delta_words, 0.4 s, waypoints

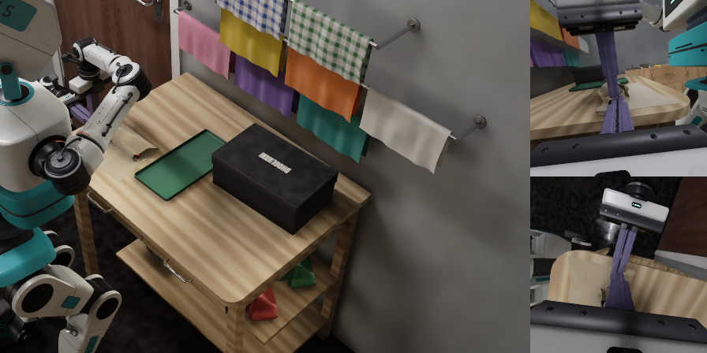R -448 1437 1716, 0 100 1, 61 0 80, 0. L -451 1466 1710, 72 0 -70, -70 0 -72, 2. Base. Camera 1480, 5 70 72, 100 -7 0

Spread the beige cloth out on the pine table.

R right 5 near 4 L right 0 close 2 B500500500
